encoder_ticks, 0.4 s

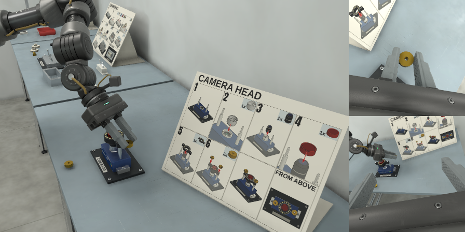R joints 54 75 -14 117 -56 20 -83, 513 -339 1173, 59 75 -30, 77 -64 -6, 110. L joints 107 14 -113 100 -45 -28 -34, 657 21 955, 67 -31 -67, -43 -90 -1, 24. Torso joints 654. Camera 889 -715 1414, -13 88 -45, 99 15 0
2667,2898,1886,3383,1406,2279,1108,110,3266,2212,765,3190,1541,1727,1661,24,654

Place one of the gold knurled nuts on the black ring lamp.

2664,2899,1886,3381,1407,2280,1106,110,3260,2365,757,3321,1645,1749,1480,0,655
